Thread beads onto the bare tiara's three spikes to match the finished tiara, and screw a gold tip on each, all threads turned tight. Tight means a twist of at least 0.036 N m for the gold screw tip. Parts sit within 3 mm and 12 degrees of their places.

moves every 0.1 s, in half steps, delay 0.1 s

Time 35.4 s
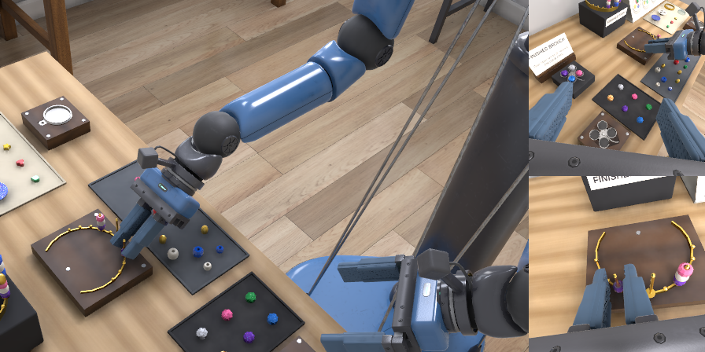C547 R470710401443559442428500570019e565658483 L541667353418553523527499596094e634660401

R538492517500488500500
R535498510500478500500
R529502501500470500500
R531504496499464502500
R535504495500464500500
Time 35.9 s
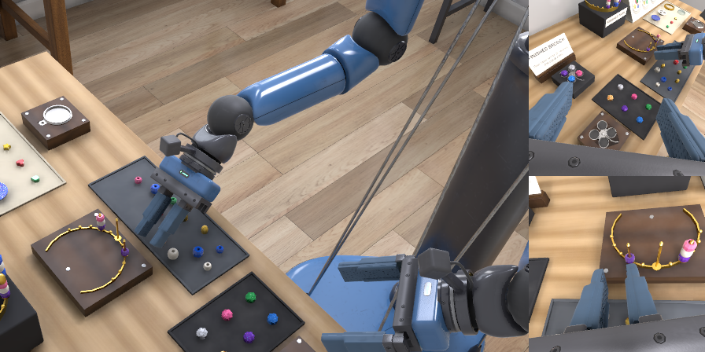C547 R479709405453559434419500558023e571659489 L541667353418553523527500596094e634660401

R539504498498464499500
R540504499498464499500
R540506499500464500500
R539506498500464500500
R538506500500466500500
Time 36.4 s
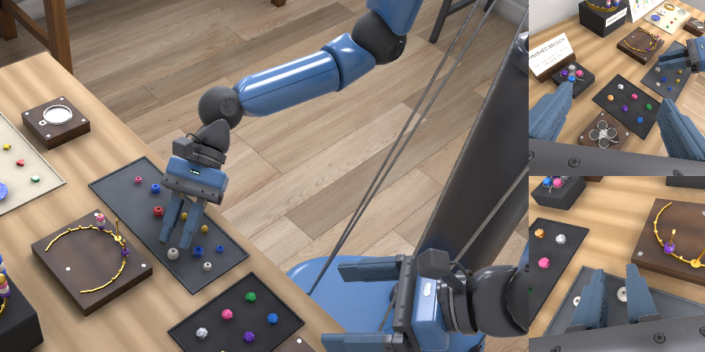C547 R490710404478558422404500527023e571659489 L541667353418553523527500596094e634660401

R538504500500466500500
R534504501500470500500
R529504501500474500500
R523504501500480500500
R515502501500486500500
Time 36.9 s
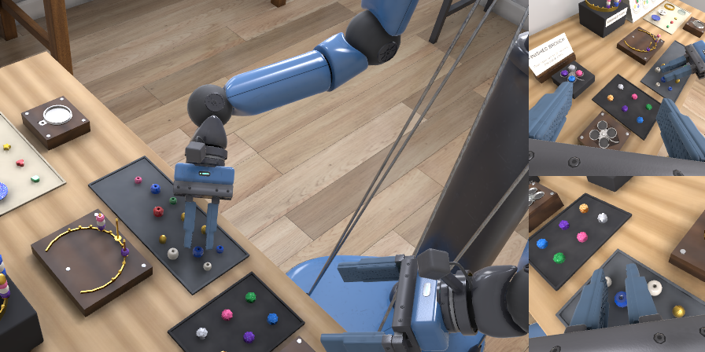C547 R500712404502558418400500497023e568659488 L541667353418553523527499596094e634660401

R510502501500492500500
R506500500500496500500
hold
R500500500
hold
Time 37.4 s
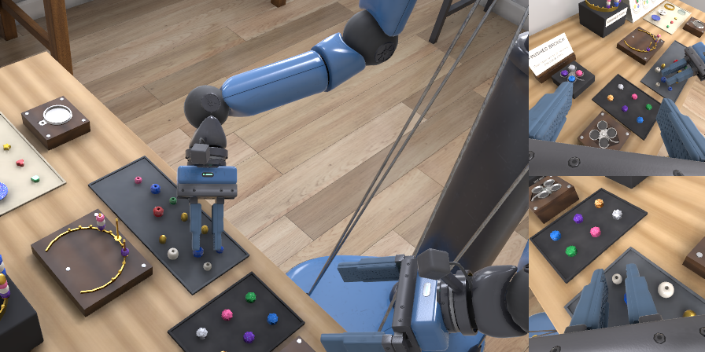C547 R502712405508558419401500490023e567659488 L541667353418553523527499596094e634660401

hold
R503508492
R506518483
R506522481
R504520482
R502512488
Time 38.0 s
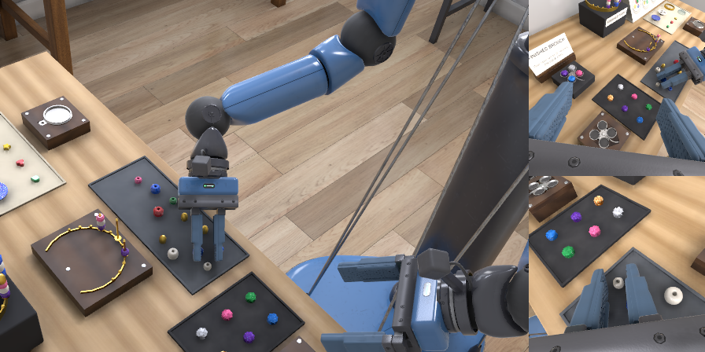C547 R503716401508558419401500490023e565659487 L541667353418553523527499596094e634660401

R500506494
R501502498
hold
R502500501500500500485
R501500498
hold
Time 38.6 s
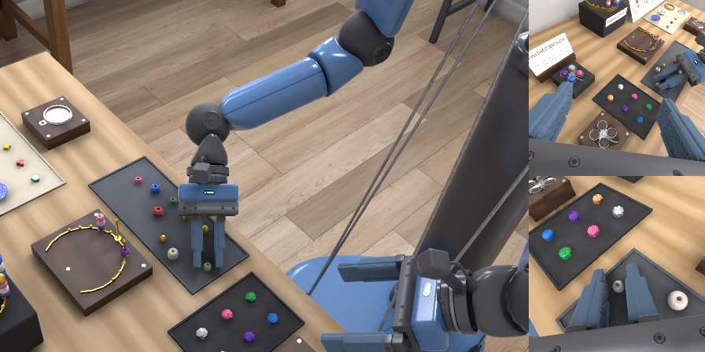C547 R503718400508558419400500490023e564659486 L541667353418553523527499596094e634660401

R500500500
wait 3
R500500500500500500495
hold
hold
R494486500500504500500
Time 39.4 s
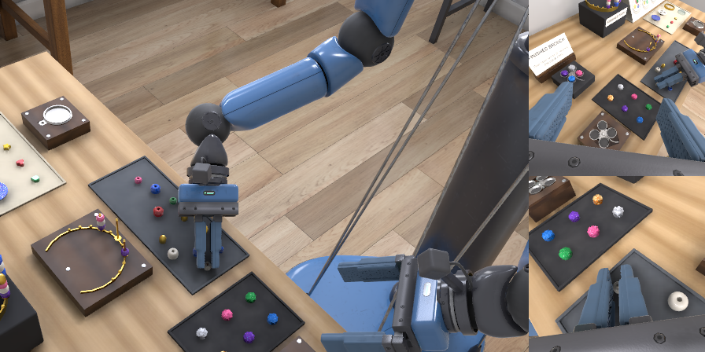C547 R503718400508558419400500490012e564659486 L541667353418553523527499596094e634660401

R484468499500508500500
R466448499500514500500
R452438498500520500500
R456450498500524500500
R465472499500526500500
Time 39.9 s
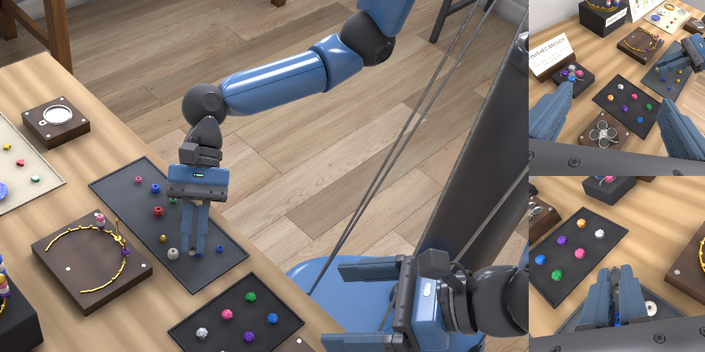C547 R495706399498558419400500503012e565659486 L541667353418553523527499596094e634660401

R468484500500530500500
R468486500500532500500
R466488501499534502500
R461488502499534502500
R458488500500534500500
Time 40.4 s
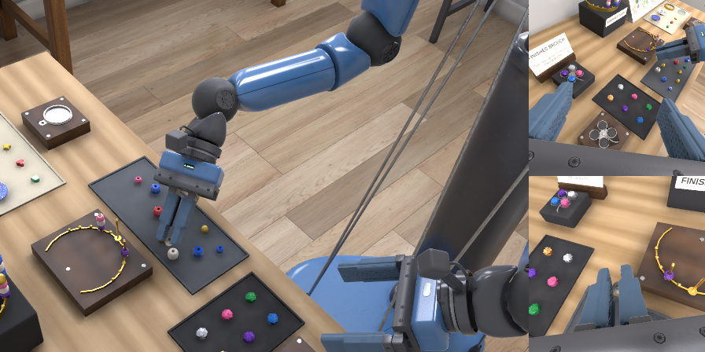C547 R486702399474558423405500532012e568659487 L541667353418553523527499596094e634660401

R457488502500534500500
R457490502500534500500
R459490503500532500500
R470492502500528500500
R478496503499524502500
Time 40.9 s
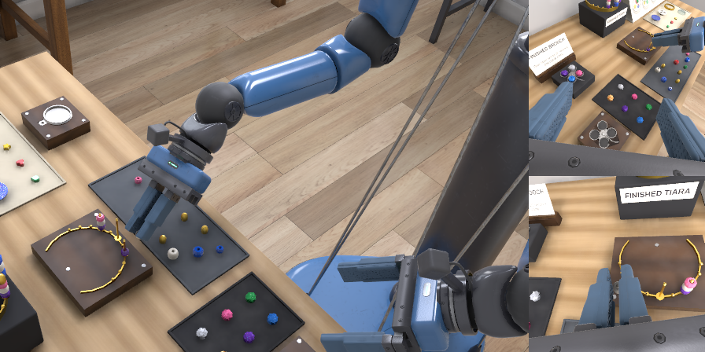C547 R474699400451558435420500560012e567659486 L541667353418553523527499596094e634660401

R478504501500516500500
R477510500500508500500
R480510502
R491506501
hold
